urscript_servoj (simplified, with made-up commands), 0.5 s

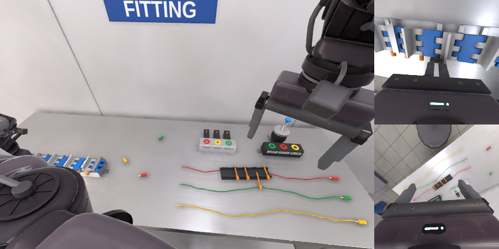R joints 145 11 -101 97 -84 54 173, 374 9 444, 0 0 -100, 0 100 0, 110. L joints 76 101 -132 42 -44 31 -103, 31 840 53, -9 15 -98, 48 -86 -17, 10. Torso joints 855. Base. Camera 120 51 671, 60 41 -69, 57 -82 0
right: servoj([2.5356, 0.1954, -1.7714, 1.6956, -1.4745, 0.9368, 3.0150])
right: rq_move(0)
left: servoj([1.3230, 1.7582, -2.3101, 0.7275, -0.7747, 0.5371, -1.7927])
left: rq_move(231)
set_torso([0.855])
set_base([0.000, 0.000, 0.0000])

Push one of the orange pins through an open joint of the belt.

right: servoj([2.5355, 0.1962, -1.7717, 1.6959, -1.4746, 0.9367, 3.0145])
left: servoj([1.3230, 1.7664, -2.2943, 0.7367, -0.7762, 0.5259, -1.7946])
left: rq_move(205)
